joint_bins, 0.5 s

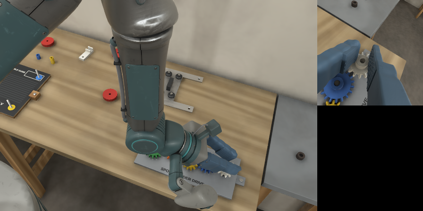R joints 32 47 131 -150 53 0, 452 -376 70, 40 -71 -57, -88 -48 -1, 18. Torso joints 264. Camera 84 -362 685, 55 29 -78, 51 -86 4

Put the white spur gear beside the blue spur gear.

128 130 127 127 131 128 1 128
